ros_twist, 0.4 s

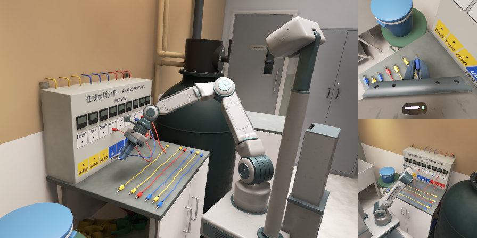R 555 280 131, 16 57 -80, 97 -25 2, 14. Base. Camera -225 942 605, 57 -77 -28, -79 -61 7

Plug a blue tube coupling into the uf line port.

twist: {linear: {x: 0.044, y: -0.059, z: 0.114}, angular: {x: -0.09, y: -0.12, z: -0.71}}
gripper: {position: 0.000}
cmd_vel: {linear: {x: 0.000, y: 0.000}, angular: {z: 0.000}}
